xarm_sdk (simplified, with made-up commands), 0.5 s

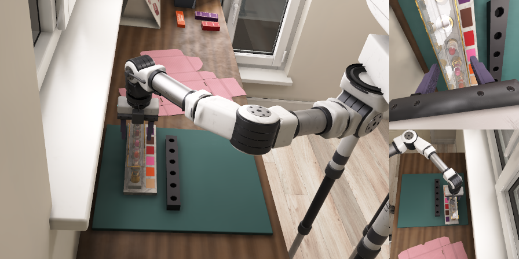R 801 -99 908, 0 0 -100, -100 -2 0, 62. Base. Camera 803 848 1723, -14 -76 -63, -99 7 13
arm.set_servo_cartesian([801.0, -98.8, 908.0, -180.0, -0.2, -88.9])
arm.set_gripper_position(481)
base.move(0.0, 0.0, 0.0)

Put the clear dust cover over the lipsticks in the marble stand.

arm.set_servo_cartesian([800.4, -98.7, 934.8, -180.0, -0.2, -88.9])
